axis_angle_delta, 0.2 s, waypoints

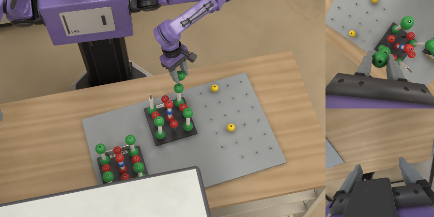R 528 -363 1089, 0 0 -100, 0 -100 0, 94. L 413 321 1013, 22 17 -96, 58 -81 -1, 36. Base. Camera 1349 203 2542, -47 2 -88, 12 99 -4

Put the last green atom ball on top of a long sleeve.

right position: 0.0 0.0 0.0; rotation: 0.99 0.07 -0.13 0.1
left position: 1.7 -5.6 0.8; rotation: -0.03 -0.02 -1.00 12.5; gripper: 2.7
base: 0.0 0.0 -0.1
